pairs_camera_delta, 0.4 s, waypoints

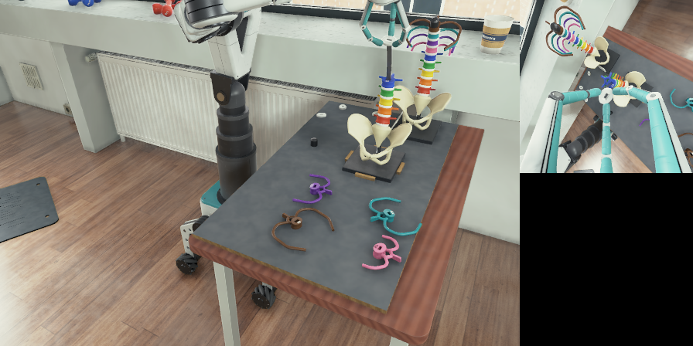R 329 -342 1048, 31 43 85, -38 87 -31, 27, tips 0 -18 199, 17 10 200, -18 11 200. Base. Camera 1451, -4 -83 -55

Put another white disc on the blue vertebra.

position x=+3 y=+5 z=+12 rotation rx=-0.2 ry=+0.6 rz=+0.0 grip=-14 thumb thumb_x=+0 thumb_y=+4 thumb_z=-1 index index_x=-4 index_y=-3 index_z=-1 middle middle_x=+5 middle_y=-4 middle_z=-1 | base forward=+0 left=+0 turn_left=+0.0
